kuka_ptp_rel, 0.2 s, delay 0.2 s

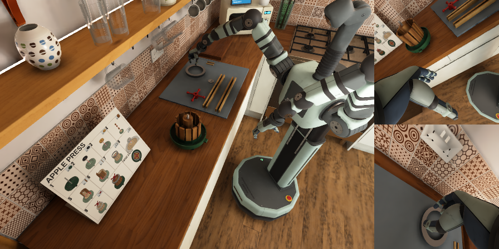R joints 151 28 -46 92 -1 -15 13, 416 -632 165, 4 8 -100, 48 -88 -6, 21, tips 13 16 104, 13 63 105, 5 36 62, -9 34 55. L joints 168 3 29 139 1 -16 0, 303 53 161, -40 5 -92, -80 47 37, 81, tips 13 10 103, 18 -89 104, 3 -89 105, -11 -90 102. Torso joints 784. Base. Camera 873 524 941, -22 -62 -75, -94 34 -1

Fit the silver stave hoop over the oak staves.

R: PTP_REL {A1 -6.11, A2 5.23, A3 1.48, A4 -8.73, A5 2.48, A6 -2.28, A7 3.31}
L: PTP_REL {A1 0.03, A2 0.05, A3 -0.04, A4 0.05, A5 0.00, A6 0.02, A7 -0.04}
